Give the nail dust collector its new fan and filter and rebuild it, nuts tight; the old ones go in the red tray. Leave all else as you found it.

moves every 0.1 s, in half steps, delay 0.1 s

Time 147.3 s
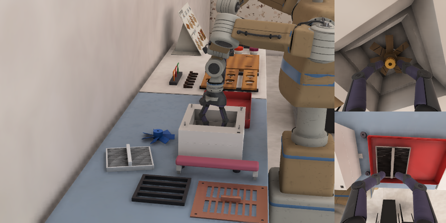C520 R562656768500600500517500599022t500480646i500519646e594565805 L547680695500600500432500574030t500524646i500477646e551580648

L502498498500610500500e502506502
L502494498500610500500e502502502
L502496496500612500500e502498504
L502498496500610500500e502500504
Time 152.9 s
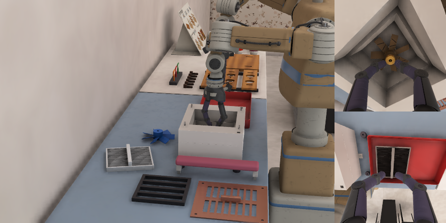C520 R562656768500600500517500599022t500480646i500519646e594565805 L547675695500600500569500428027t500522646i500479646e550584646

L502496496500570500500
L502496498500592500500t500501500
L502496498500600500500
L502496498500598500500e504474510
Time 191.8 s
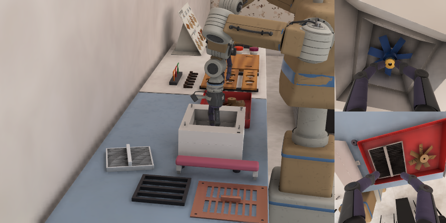C520 R565656773500600500542500591048t500467646i500532646e602565805 L547680695500600500502500600017t500517645i500483645e546577651

L502496496500612500500e500500502
L502496496500612500500e498504500
L502496496502610500500
L502496496502610500500e500494500
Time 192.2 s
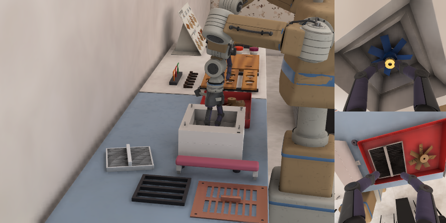C520 R565656773500600500542500591048t500467646i500532646e602564805 L547680695500600500575500566017t500516645i500483645e546577651

L500496498500608500500t500474486i500538477
L500496498500588500500t500491497i500515495
L500494498500560500500t500501500i500499500
L502496498500510500500t500503500i500497500
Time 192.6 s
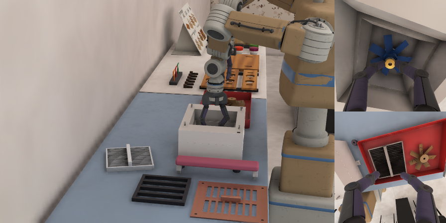C520 R565656773500600500542500591048t500467646i500532646e602565805 L547680695500600500600500507019t500518645i500482646e547574652

L502498498500460500500
L502496496500422500500
L500496496500400502500t500501500
L502498498500392500500
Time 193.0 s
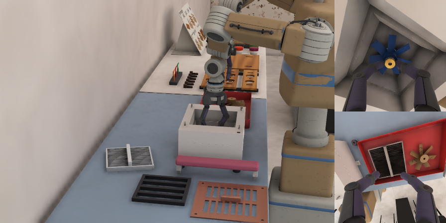C520 R565656773500600500542500591048t500467646i500532646e602565805 L547680695500600500584500554024t500520645i500480645e546577651

L502498498500388500500
L502498496500386500500
L502498496500390502500
L502498498500388502500t500502500i500498500
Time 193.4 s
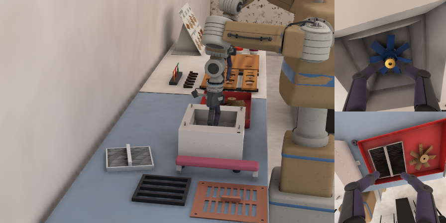C520 R565656773500600500542500591048t500467646i500532646e602565805 L547680695500600500516500599024t500521645i500480645e544583648

L502498498500390500500i500498501
L502498498500390500500t500502501e500514496
L502498498500392500500i500498501e502504502
L502496498500390500500t500501501e502498504
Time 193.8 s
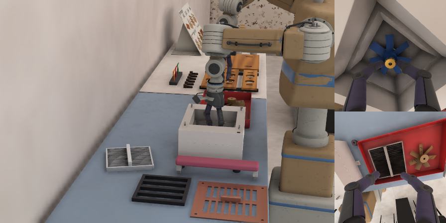C520 R565656773500600500542500591048t500467646i500532646e602565805 L547680695500600500438500578029t500523646i500477646e544587647

L500496496500388500500e500500500
L502498496500390500500t500501500e500502500
L502498498500390500500e502498504
L502498498500388500500e502496504
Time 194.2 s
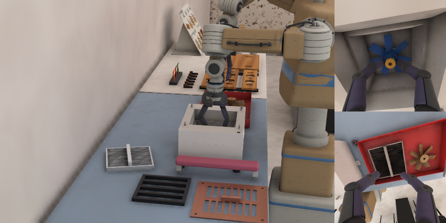C520 R565656773500600500542500591048t500467646i500532646e602565805 L547680695500600500400500505030t500524646i500477646e544587647

L502496498500390500500e502500504
L502496498500388500500e502500504
L500498498500388500500e500506498
L502498496500390500500e500502500
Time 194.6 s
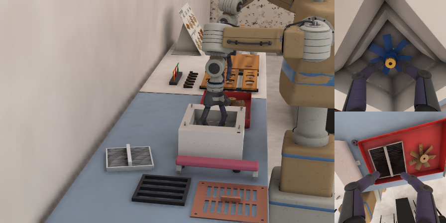C520 R565656773500600500542500591048t500467646i500532646e602565805 L547680695500600500429500430030t500524646i500477646e544587647

L502498496500388500500e502496502
L502496498500388500500
L502498498500388500500e502504504
L502498496500388500500e500500502
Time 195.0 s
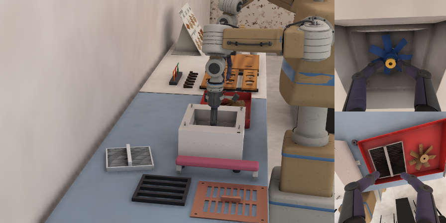C520 R565656773500600500542500591048t500467646i500532646e602564805 L547680695500600500505500400030t500524646i500477646e544587647

L502496496500390500500t500495500i500505500e500498502
L500498496500390500500
L500498498500396502500
L502498498500436500500t500495500i500505500
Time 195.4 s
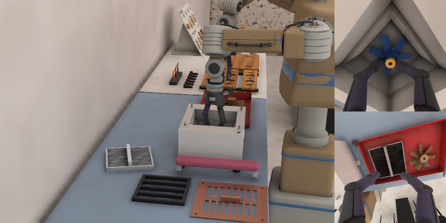C520 R565656773500600500542500591048t500467646i500532646e602564805 L547680695500600500576500435023t500520646i500480647e544589647

L502498498502478500500t500484494i500523490
Lt500469483i500543473
L502498496500500500500t500464477i500549463
L502496498500508500500t500470483i500542472
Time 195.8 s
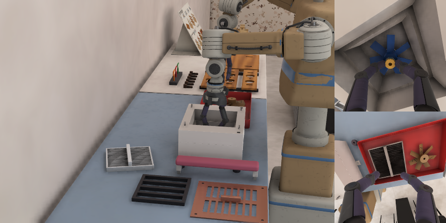C520 R565656773500600500542500591048t500467646i500532646e602564805 L547680695500600500582500443017t500517645i500483646e543590646

L500496498500546500500t500471484i500542473
L500496498500588500500i500542474e502476506
L500496498500608500500
L500496498500610500500
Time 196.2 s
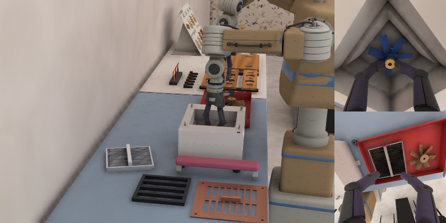C520 R565656773500600500542500591048t500467646i500532646e602565805 L547680695500600500540500408017t500517645i500483646e544586647

L502496498500610500500e508470510
L502496498500610500500
L502496498500612500500
L502494498500612500500t500472485i500541474
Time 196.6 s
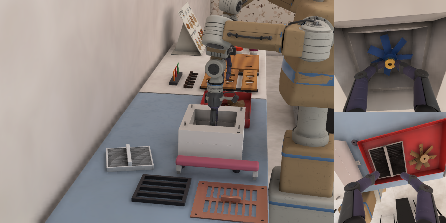C520 R565656773500600500542500591048t500467646i500532646e602564805 L547680695500600500459500409017t500517645i500483646e545581649

L502496498500610500500
L502496498500612500500
L502496498500612500500e504492506
L502496498500610500500e498502500
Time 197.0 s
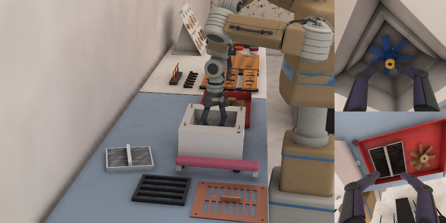C520 R565656773500600500542500591048t500467646i500532646e602564805 L547680695500600500405500470017t500517645i500483646e546577651

L502496498502610500500e502502500
L502496498500610500500e500500502
L502496498500610500500e498506500
L502496498500610500500
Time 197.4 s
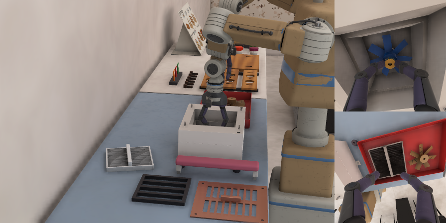C520 R565656773500600500542500591048t500467646i500532646e602565805 L547680695500600500413500549017t500517645i500483646e546577651

L502496498502614500500e500498500
L502496496502610500500e498506496
L502496496500610500500e498502500
L502496498500612502500e502500504
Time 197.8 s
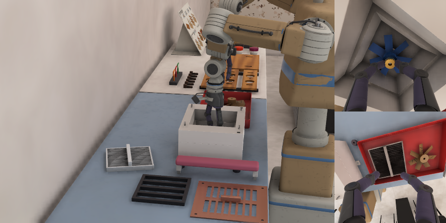C520 R565656773500600500542500591048t500467646i500532646e602564805 L547680695500600500480500598017t500517645i500483646e546577651

L502496496500610502500e500498502
L502496496500610500500e498500500
L502496496500612500500e500502500
L502496496500612500500e496504498
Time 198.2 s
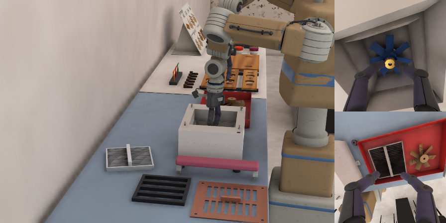C520 R565656773500600500542500591048t500467646i500532646e602565805 L547681695500600500559500581017t500517645i500483646e546577651

L502496496500612500500
L500496496500606500500t500478490i500533483e500494502
L500496496500588500500t500492497i500512496
L500496498500556500500t500501500i500499500
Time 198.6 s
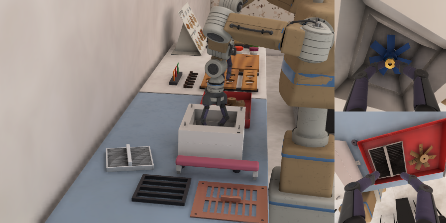C520 R565656773500600500542500591048t500467646i500532646e602565805 L547681695500600500598500517018t500517645i500483646e546576652

L502496498500502500500t500503500i500497500
L502496498500450500500t500503500i500496500
L500498496502414500500
L500498496502396500500
